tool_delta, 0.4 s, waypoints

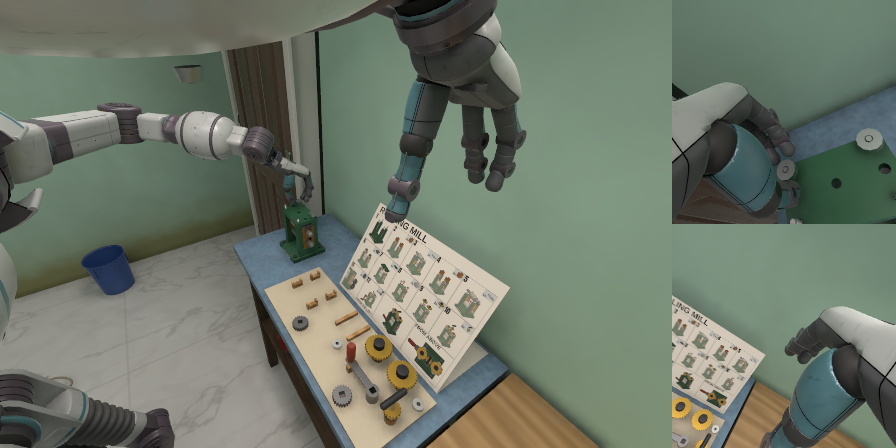R 121 155 302, 0 100 0, 83 0 55, 119, tips 21 -14 152, 30 130 154, 6 130 155. L -141 533 968, 0 100 -1, -75 -1 -66, 30, tips 22 -33 153, 34 -83 155, 9 -83 154. Camera 721, -1 56 83, 100 1 0

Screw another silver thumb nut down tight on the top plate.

R500500500t500500500 L502499500501499403501t500500500i500500500m500499500
